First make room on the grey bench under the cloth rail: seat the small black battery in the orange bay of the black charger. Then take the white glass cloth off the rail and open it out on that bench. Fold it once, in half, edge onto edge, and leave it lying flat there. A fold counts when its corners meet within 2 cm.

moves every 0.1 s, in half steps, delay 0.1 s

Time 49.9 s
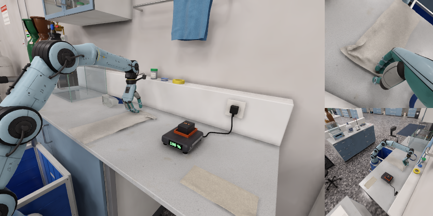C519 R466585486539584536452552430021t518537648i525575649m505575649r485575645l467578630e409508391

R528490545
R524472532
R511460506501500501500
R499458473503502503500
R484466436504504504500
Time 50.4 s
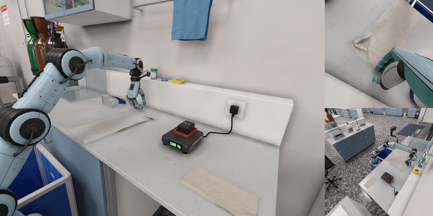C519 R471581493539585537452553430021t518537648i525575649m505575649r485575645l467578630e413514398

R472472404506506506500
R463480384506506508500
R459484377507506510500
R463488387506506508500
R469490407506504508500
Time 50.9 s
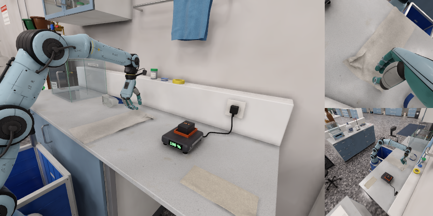C519 R465576473537584539447554434021t518537648i525575649m505575649r485575645l467578630e407501380

R479494436
R489496466501502504500
R496498484
hold
hold
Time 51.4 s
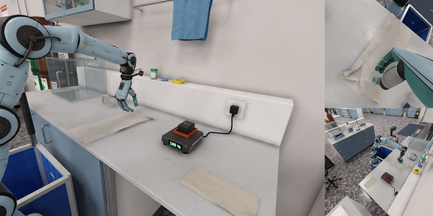C519 R461575462535585541444553436021t518537648i525575649m505575649r485575645l467578630e402495368

hold
R497502497497512500500
R494506492497526500500
R491510483496544499500
R489512477496556499500
R489514475496564499500
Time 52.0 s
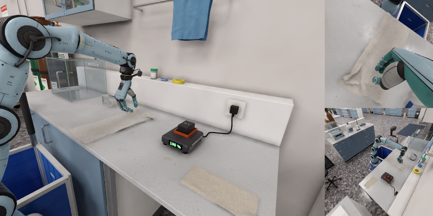C519 R461576461539585535437552442021t518537648i525575649m505575649r485575645l467578630e402495368

R487516473496566499500
R489516475496566499500
R489514475494566500500
R490514476494568500500
R491514475494568500500
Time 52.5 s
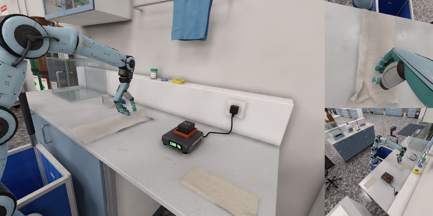C519 R459578455551585513420552471021t518537648i525575649m505575649r485575645l467578630e401495367

R491514475496566499500
R491514475496562499500
R496516476496552499500
R501518479497540500500
R507518482499524499500
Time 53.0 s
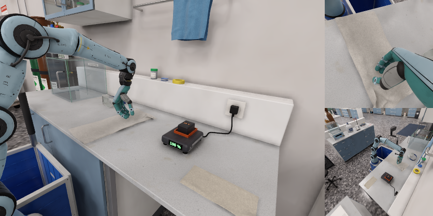C519 R457582448550585483416552512021t518537648i525575649m505575649r485575645l467578630e402495366

R514518480500512500500
R524514476
R537508469
R545502466
R549500462
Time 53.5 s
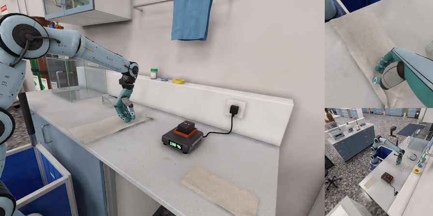C519 R460585444548585477417553521021t518537648i525575649m505575649r485575645l467578630e403494365

R549500462
R549500462
R551500463
R552498462
R549494462
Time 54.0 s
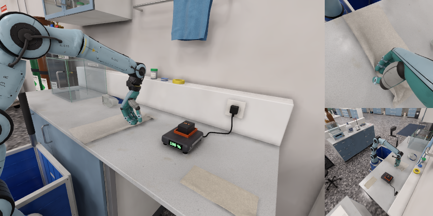C519 R471585435548585478417552521021t518537648i525575649m505575649r485575645l467578630e406494362

R545488463
R528472472
R508456480
R466458489
R425472493
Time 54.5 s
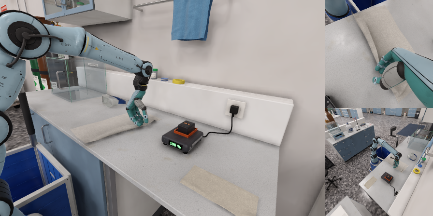C519 R479582429548585478417552521021t518537648i525575649m505575649r485575645l467578630e408494360

R390488494
R370496495
R361500495
R364502495
R385502496
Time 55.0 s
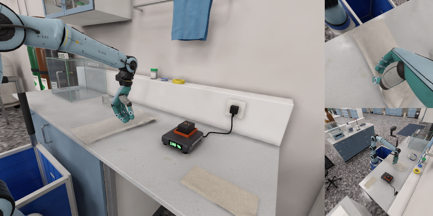C519 R458578427549584478418553520021t518537648i525575649m505575649r485575645l467578630e396490351

R411502496
R445502499
hold
hold
hold
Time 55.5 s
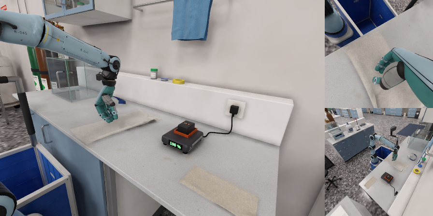C519 R441578427549584478418553520021t518537648i525575649m505575649r485575645l467578630e389488345

hold
R484502482
R466506460
R442510434501500499500
R428514417
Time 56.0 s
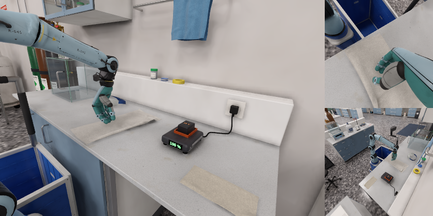C519 R438579423548585478418553521021t518537648i525575649m505575649r485575645l467578630e387487343

R422516408
R428516411503500500500
R448516428e462494425
R470518445
R490520462
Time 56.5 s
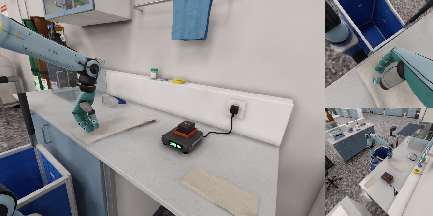C519 R425582407550584479418553521021t518537648i525575649m505575649r485575645l467578630e377486323

R504520467
R521514470
R534508469
R545502466
R548498466
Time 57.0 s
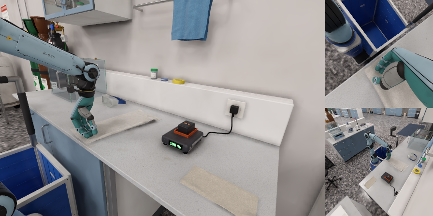C519 R427585399549585479418553521021t518537648i525575649m505575649r485575645l467578630e375486320

R549498465
R549500465
R549500465
R549500465
R549498465
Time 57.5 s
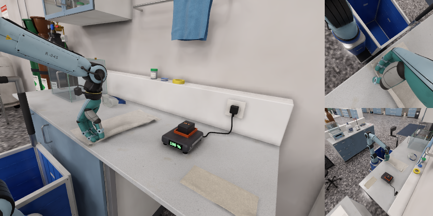C519 R437585392549585479418552522021t518537648i525575649m505575649r485575645l467578630e373486320

R549498465
R545488469
R537476474
R521460484499498499500
R503452497499494499500
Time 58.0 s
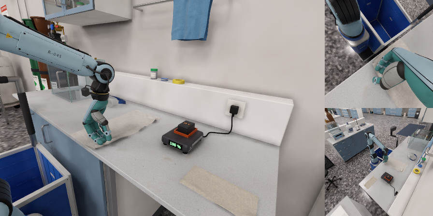C519 R447583385549585479418552522021t518537648i525575649m505575649r485575645l467578630e373486321

R472456523499482499500
R443464548500470500500
R418474568500460500500
R411480575500456500500
R418486568500460500500
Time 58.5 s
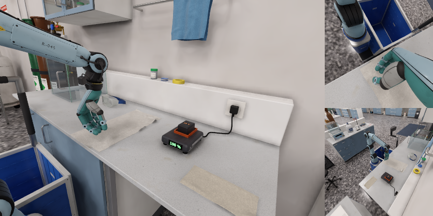C519 R438575393552584488416553507021t518537648i525575649m505575649r485575645l467578630e372486318

R435490554499468501500
R459494533
hold
R494498506501498501500
R499500501
